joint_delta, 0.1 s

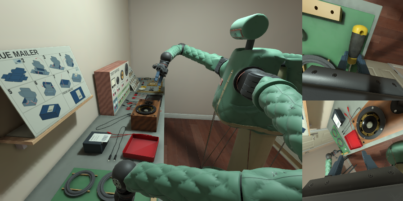R joints 110 55 -102 135 -88 45 -77, 588 -50 1156, 23 62 -75, -26 -70 -66, 56. L joints 98 82 -122 104 -95 66 -154, 623 628 822, 0 0 -100, -4 100 0, 27. Torso joints 692. Base. Camera 495 952 1443, 13 -91 -40, -99 -14 1

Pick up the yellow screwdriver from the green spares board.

L500500501500501501499474
